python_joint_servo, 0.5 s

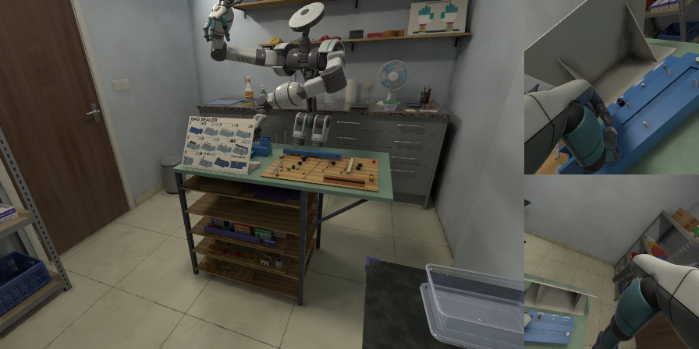R joints 113 47 -57 104 -104 106 -131, 649 -221 1495, 0 0 -100, 100 0 0, 119, tips 21 -14 152, 30 130 154, 6 130 155. L joints 92 29 -108 112 35 -79 103, 626 -11 903, 0 1 -100, -99 -12 0, 3, tips 24 -40 133, 27 -70 136, 9 -56 79. Torso joints 543. Base. Camera 1834 1044 1395, -70 -58 -41, -63 78 -4
right.servo_j([1.980, 0.827, -0.993, 1.815, -1.820, 1.857, -2.279])
right.gripper.move(0.119)
right.move_thumb(0.021, -0.014, 0.152)
right.move_index(0.030, 0.130, 0.154)
right.move_middle(0.006, 0.130, 0.155)
left.servo_j([1.609, 0.501, -1.880, 1.948, 0.602, -1.375, 1.803])
left.gripper.move(0.003)
left.move_thumb(0.024, -0.040, 0.133)
left.move_index(0.027, -0.070, 0.136)
left.move_middle(0.009, -0.056, 0.079)
torso.move(0.543)
base.move(0.000, 0.000, 0.000)

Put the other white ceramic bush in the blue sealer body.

left.servo_j([1.607, 0.460, -1.914, 1.944, 0.518, -1.457, 1.826])
left.gripper.move(0.000)
left.move_thumb(0.025, -0.044, 0.131)
left.move_index(0.028, -0.065, 0.133)
